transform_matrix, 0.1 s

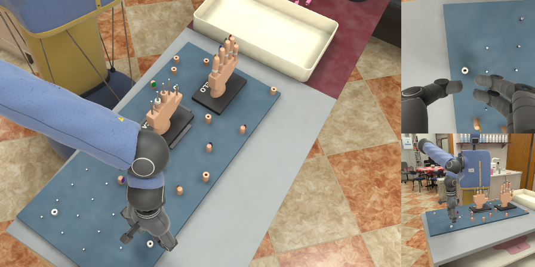R 928 -261 64, -1 0 -100, -98 -18 1, 19, tips 0 -21 158, 15 20 160, -15 20 160. Camera 1225 -416 1101, -37 36 -85, 63 78 6
matrix: 0.181 -0.983 -0.008 0.928 -0.983 -0.181 0.002 -0.261 -0.003 0.007 -1.000 0.064; gripper: 0.019; thumb: 0.000 -0.021 0.158; index: 0.015 0.020 0.160; middle: -0.015 0.020 0.160

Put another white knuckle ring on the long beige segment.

matrix: 0.181 -0.983 0.003 0.940 -0.983 -0.181 -0.001 -0.271 0.001 -0.002 -1.000 0.054; middle: -0.015 0.019 0.160
